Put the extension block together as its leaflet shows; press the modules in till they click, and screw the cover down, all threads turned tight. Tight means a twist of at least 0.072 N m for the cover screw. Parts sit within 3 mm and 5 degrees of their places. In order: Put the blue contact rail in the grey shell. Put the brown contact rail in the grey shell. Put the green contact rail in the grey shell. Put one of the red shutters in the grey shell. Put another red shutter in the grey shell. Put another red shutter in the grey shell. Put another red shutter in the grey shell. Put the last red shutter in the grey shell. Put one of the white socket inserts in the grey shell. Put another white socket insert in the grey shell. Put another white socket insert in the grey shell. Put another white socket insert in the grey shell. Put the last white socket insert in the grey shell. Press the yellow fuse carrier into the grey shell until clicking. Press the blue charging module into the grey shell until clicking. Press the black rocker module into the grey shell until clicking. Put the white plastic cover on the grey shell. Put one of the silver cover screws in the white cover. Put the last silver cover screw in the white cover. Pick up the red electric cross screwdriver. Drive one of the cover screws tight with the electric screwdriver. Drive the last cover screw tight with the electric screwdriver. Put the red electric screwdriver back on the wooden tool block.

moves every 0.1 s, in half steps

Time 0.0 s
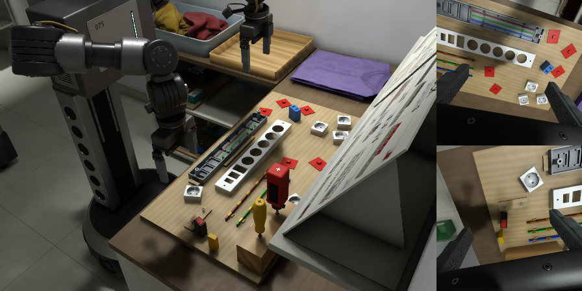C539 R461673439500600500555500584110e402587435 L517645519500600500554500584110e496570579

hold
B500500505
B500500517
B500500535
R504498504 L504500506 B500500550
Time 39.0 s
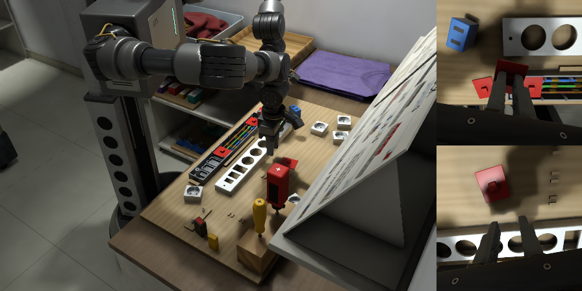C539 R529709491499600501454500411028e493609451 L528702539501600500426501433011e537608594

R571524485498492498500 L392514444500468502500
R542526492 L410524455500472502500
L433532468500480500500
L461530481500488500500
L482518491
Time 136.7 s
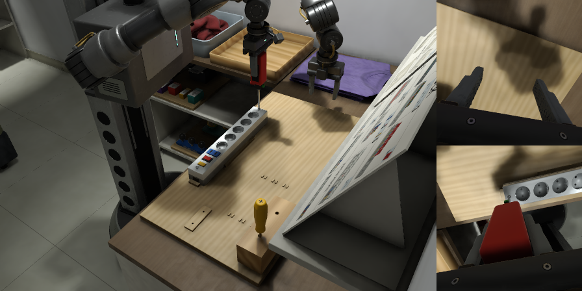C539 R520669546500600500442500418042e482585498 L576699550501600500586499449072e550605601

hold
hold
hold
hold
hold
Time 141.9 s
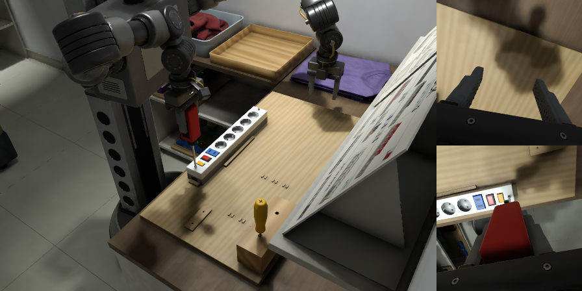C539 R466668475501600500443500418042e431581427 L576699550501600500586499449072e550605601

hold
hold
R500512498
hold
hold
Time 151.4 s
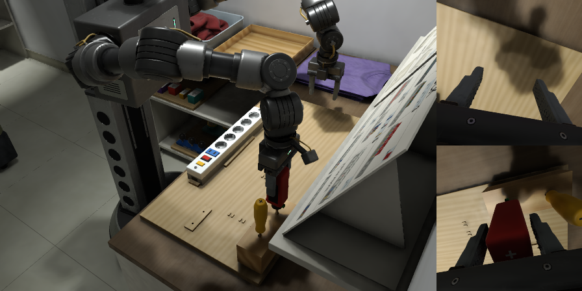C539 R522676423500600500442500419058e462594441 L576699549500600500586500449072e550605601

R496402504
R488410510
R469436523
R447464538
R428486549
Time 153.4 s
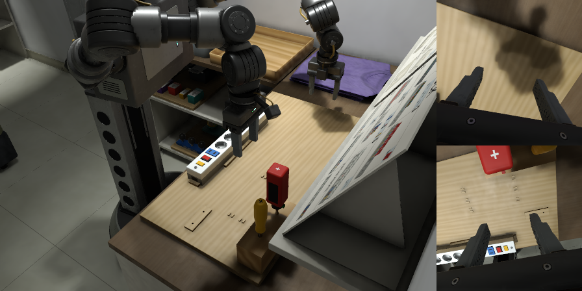C539 R504657436500600500442500419058e442577436 L576699550500600500586500449072e550605601

done
